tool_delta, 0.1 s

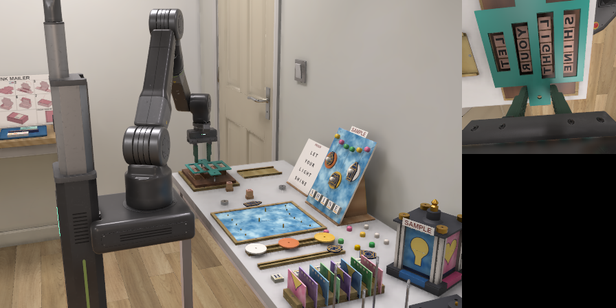R -116 590 1934, 0 100 0, -94 0 -34, 40. Base. Camera 653, 0 28 96, 100 1 0

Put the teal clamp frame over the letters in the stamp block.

R499500502500500500490 B500500500
